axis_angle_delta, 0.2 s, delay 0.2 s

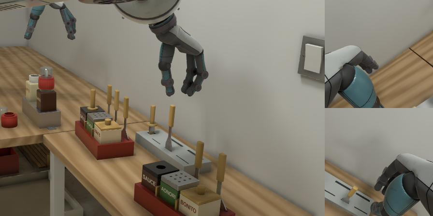R 790 -66 219, 0 0 -100, 100 9 0, 28, tips 21 34 153, 30 82 155, 6 82 154. L 602 501 264, 0 0 -100, -100 0 0, 119, tips 21 14 152, 30 -130 154, 6 -130 154. Base. Camera 221 -1101 516, 43 85 -29, 90 -43 7

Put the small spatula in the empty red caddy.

right position: 1.3 4.7 -3.2; rotation: -0.01 -0.25 -0.97 1.1; gripper: 2.8; thumb: 0.0 0.0 0.0; index: 0.0 0.0 0.0; middle: 0.0 0.0 0.0
left position: 0.0 0.0 0.0; rotation: -0.87 -0.49 -0.10 0.2
